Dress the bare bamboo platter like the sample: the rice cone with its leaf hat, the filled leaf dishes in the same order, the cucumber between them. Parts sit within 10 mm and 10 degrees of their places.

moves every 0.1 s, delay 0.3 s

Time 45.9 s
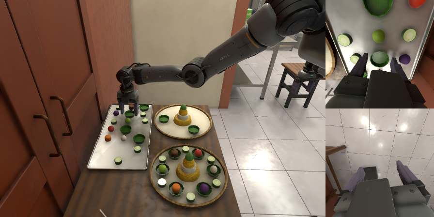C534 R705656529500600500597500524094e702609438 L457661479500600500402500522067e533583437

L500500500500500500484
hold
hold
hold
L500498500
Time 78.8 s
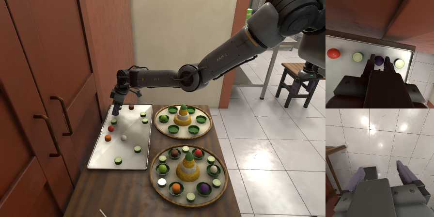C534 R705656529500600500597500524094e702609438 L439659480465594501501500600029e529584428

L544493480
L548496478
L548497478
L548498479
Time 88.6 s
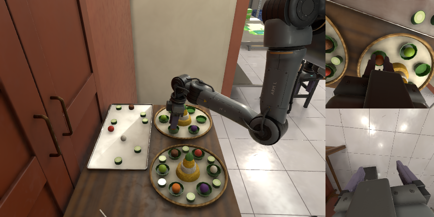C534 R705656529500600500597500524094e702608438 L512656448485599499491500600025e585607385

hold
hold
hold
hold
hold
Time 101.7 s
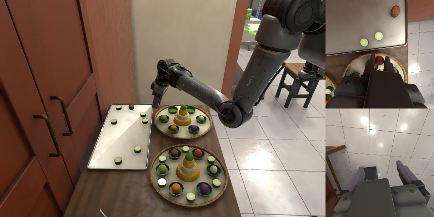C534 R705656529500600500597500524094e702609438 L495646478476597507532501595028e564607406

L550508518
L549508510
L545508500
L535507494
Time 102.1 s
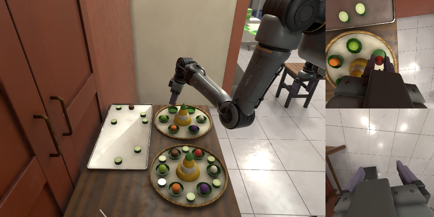C534 R705656529500600500597500524094e702609438 L516649489476597507532501595028e565607403

L523505492
L513502495
hold
hold
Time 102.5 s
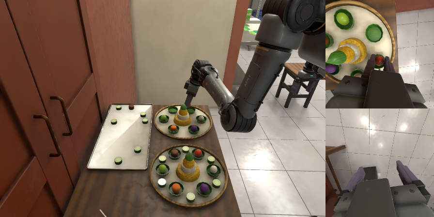C534 R705656529500600500597500524094e702609438 L535652489476597507531500595028e564607396

L500500500
hold
L500503500
L500509500
L500512500
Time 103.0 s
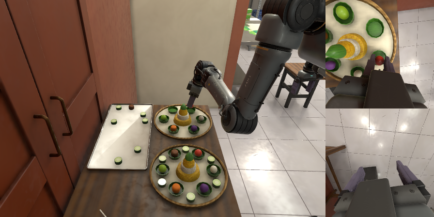C534 R705656529500600500597500524094e702609438 L536652488476597508532500595028e564607395

L500510499
L500506500500500500506
hold
hold
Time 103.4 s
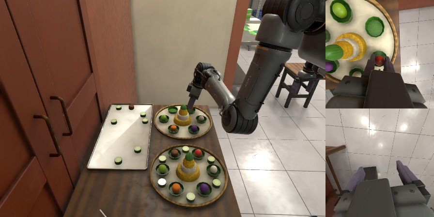C534 R705656529500600500597500524094e702609438 L536656488476597507532500595028e565607395

L500500500
L499496500
L498488500
L488484503
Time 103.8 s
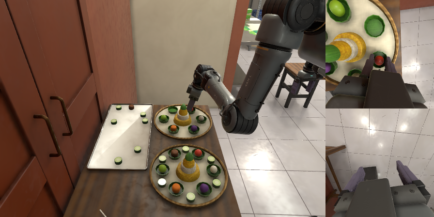C534 R705656529500600500597500524094e702609438 L536657488476597507532500595034e565607395

L471486508
L457490510500500500507
L451494507500500499500
L449498504500499499500
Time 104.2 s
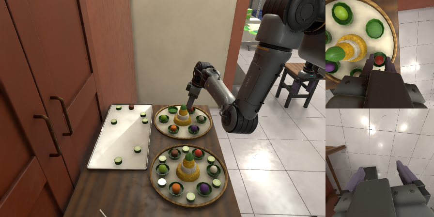C534 R705656529500600500597500524094e702609438 L532652489476597508532500595034e565607398

L448499503500498499500
L448499503499498499500
L448500504499498498500
L448502504500497498500
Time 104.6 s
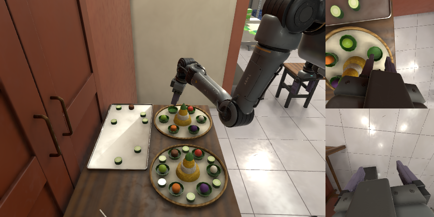C534 R705656529500600500597500524094e702609438 L511650492478597507531500595034e563606410

L448503504500497499500
L448504503499498499500
L448504503499498499500
L451504503500498499500
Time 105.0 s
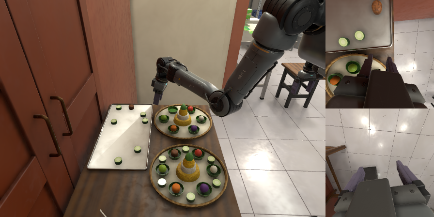C534 R705656529500600500597500524094e702609438 L490651493481598506528500596041e557603419

L456504503500498499500
L466504502500498499500
L477502501500498499500
L487502500
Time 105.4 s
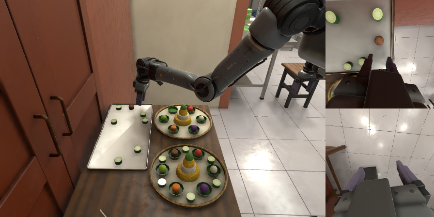C534 R705656529500600500597500524094e702609438 L468653495483599504525500597041e543593431

hold
L499500500
hold
hold
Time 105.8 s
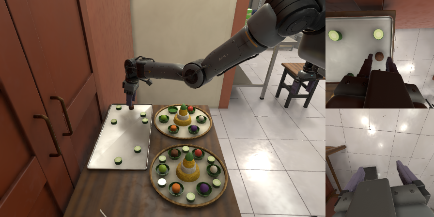C534 R705656529500600500597500524094e702609438 L457654495485599504522500597041e534584437

L500506500
L500512500
L500512500
L500508500
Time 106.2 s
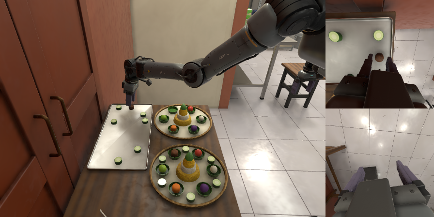C534 R705656529500600500597500524094e702609438 L456654496485599504522500597041e533583437

L500504500
hold
hold
L500500500499499500484
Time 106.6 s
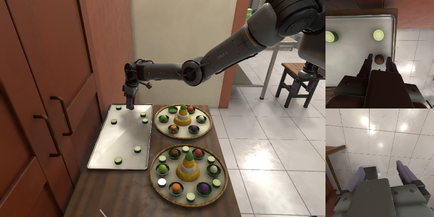C534 R705656529500600500597500524094e702609438 L457659496485599504522500597041e533582438

hold
L499499500500500500500
hold
L500500500
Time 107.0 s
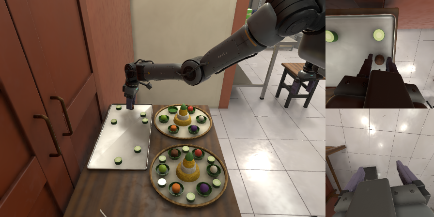C534 R705656529500600500597500524094e702609438 L457659495485599503522501598041e532582438

hold
L500499500
L501492500
L504485500
L519483498
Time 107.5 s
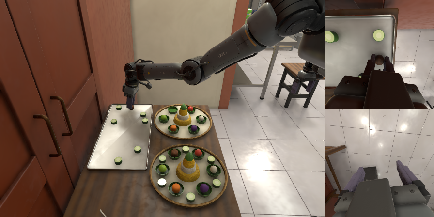C534 R705656529500600500597500524094e702609438 L456659496485599503522500598027e532581438

L536485495
L548491493
L551495493
L552498494
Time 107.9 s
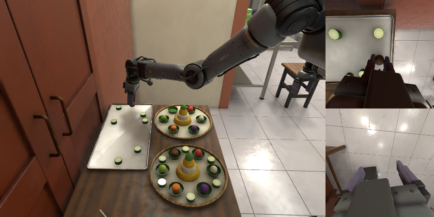C534 R704656529500600500597500524094e702609438 L462652495485599503522500598027e540591432

L552500494
L554502493
L553504493
L547505494500500499500
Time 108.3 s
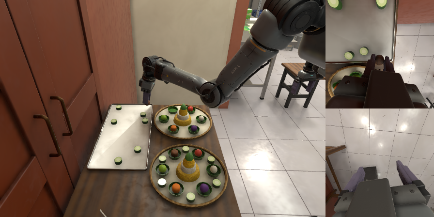C534 R705656529500600500597500524094e702609438 L481650492485599503522500598027e552600425

L539505495
L528504497
L518503498
L508501499
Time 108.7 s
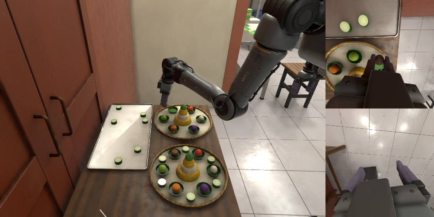C534 R705656529500600500597500524094e702609438 L504651489485599503522500598027e564606414

hold
hold
L500506500
L501512500
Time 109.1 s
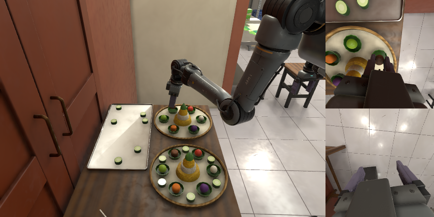C534 R705656529500600500597500524094e702609438 L513652488485599503522500598027e567607409

L501512500
L500509500500500500506
L500505500
hold
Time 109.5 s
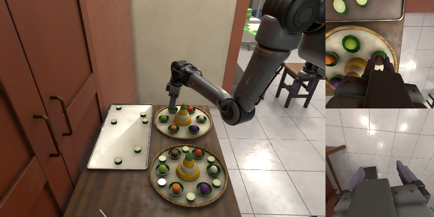C534 R705656529500600500597500524094e702609438 L513655488486599503522500598027e567607409

hold
L500499500
L497492501
L491486501
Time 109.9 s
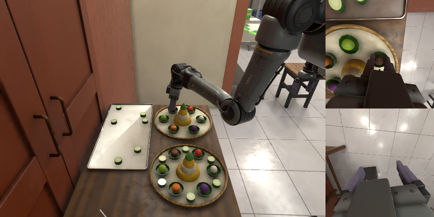C534 R705656529500600500597500524094e702609438 L513657488486599503522500598033e568607409

L475486502
L459491503500501500509
L449495504501504502500
L446497505502508504500
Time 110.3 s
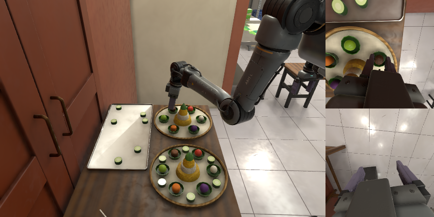C534 R705656529500600500597500524094e702609438 L510654489486599503522500598033e565606412

L446499505503511505500
L446500506504513506500e474488512
L445501506504515507500
L445502505504517507500
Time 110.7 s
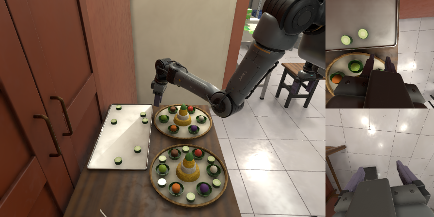C534 R705656529500600500597500524094e702609438 L490652490483598506528499596035e559604419

L446503506505517507500
L447505506505516508500
L451505506504516508500
L458505505504515507500
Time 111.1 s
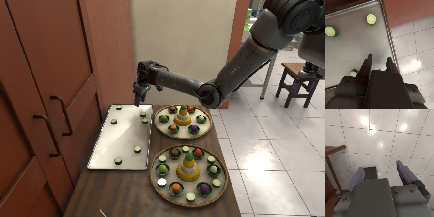C534 R705656529500600500597500524094e702609438 L466652493477596515549498587042e546597424

L471504503504512505500
L483504501503510504500
L492503500501506503500
hold
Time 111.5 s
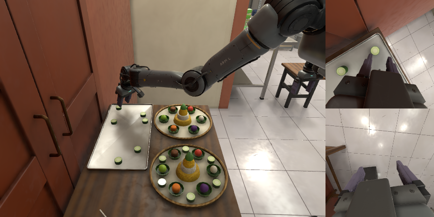C534 R705656529500600500597500524094e702609438 L445655495472592528569499573042e531586428

hold
hold
L500507500
L500512501
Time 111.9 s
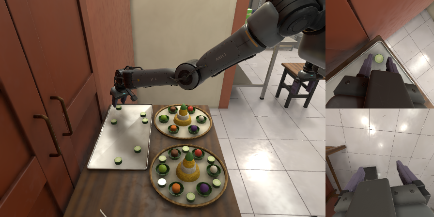C534 R705656529500600500597500524094e702609438 L440656496471590533575500566042e526581429

L500511501
L499508500
L500505499
hold
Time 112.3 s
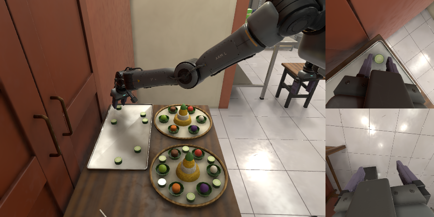C534 R705656529500600500597500524094e702609438 L440658496471590532575500566042e526580430

hold
L500500500500500500485
hold
hold
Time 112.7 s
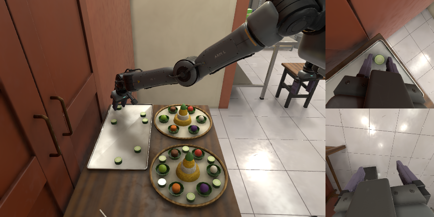C534 R705656529500600500597500524094e702609438 L440661496471590532575500566042e525579430

hold
L500499500
L500492500
L502483501
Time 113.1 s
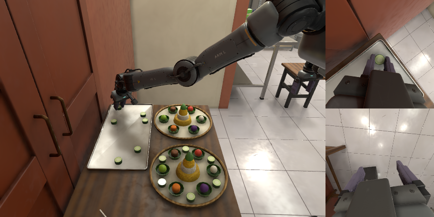C534 R705656529500600500597500524094e702609438 L440661496471590532575500566029e525579430

L513478501
L528477501
L542484500
L550491499
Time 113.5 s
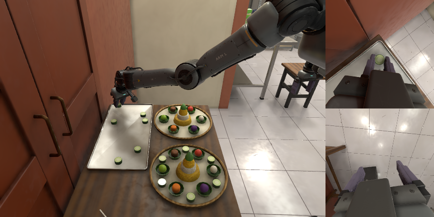C534 R705656529500600500597500524094e702609438 L442654496471590532575500566028e529584427

L552494500
L552495500
L553497501
L554498501
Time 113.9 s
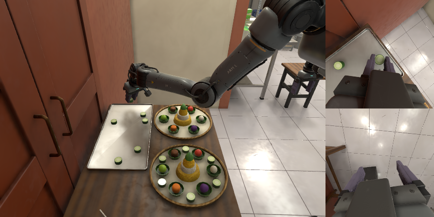C534 R705656529500600500597500524094e702609438 L460649496471590532575500566028e541595421

L554499501
L553499501
L553500501
L553501500
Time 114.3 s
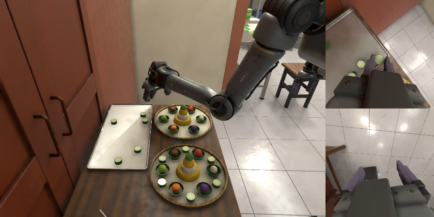C534 R705656529500600500597500524094e702609438 L484647496471590532575500566028e557604414

L553503500
L551505501
L543510501
L534515500
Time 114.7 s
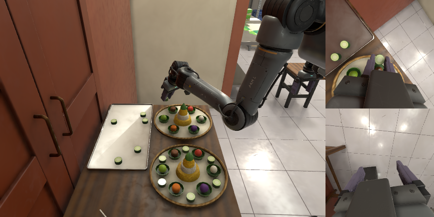C534 R705656529500600500597500524094e702609438 L507647496471590532575500566028e568608403

L520517500
L508515500
L501508500
L500502500
